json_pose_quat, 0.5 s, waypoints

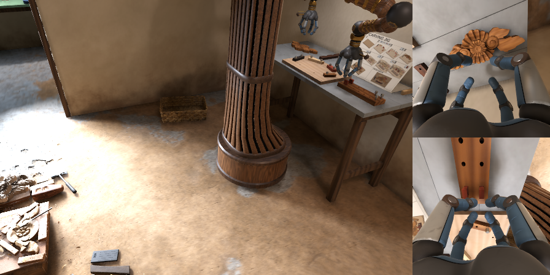R 429 -301 93, 0 0 -100, -72 70 0, 32, tips 0 -25 179, 26 0 179, 0 26 179, -26 0 178. L 686 434 143, 0 0 -100, -44 90 0, 62, tips 0 41 179, 41 0 179, 0 -41 179, -41 0 178. Base. Camera -1059 -1568 808, 31 75 -58, 93 -37 1
{"right": {"position": [0.429, -0.301, 0.093], "rotation": [0.000, 0.389, -0.921, -0.002], "gripper": 0.032, "thumb": [0.000, -0.025, 0.179], "index": [0.026, 0.000, 0.179], "middle": [0.000, 0.026, 0.179], "ring": [-0.026, 0.000, 0.178]}, "left": {"position": [0.686, 0.434, 0.143], "rotation": [0.002, -0.225, 0.974, 0.000], "gripper": 0.062, "thumb": [0.000, 0.041, 0.179], "index": [0.041, 0.000, 0.179], "middle": [0.000, -0.041, 0.179], "ring": [-0.041, 0.000, 0.178]}, "base": [0.000, 0.000, 0.000]}

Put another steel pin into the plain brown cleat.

{"right": {"position": [0.468, -0.486, 0.090], "rotation": [0.001, 0.388, -0.922, -0.001], "ring": [-0.025, 0.000, 0.179]}, "left": {"position": [0.686, 0.433, 0.143], "middle": [0.001, -0.041, 0.179], "ring": [-0.040, 0.000, 0.178]}}
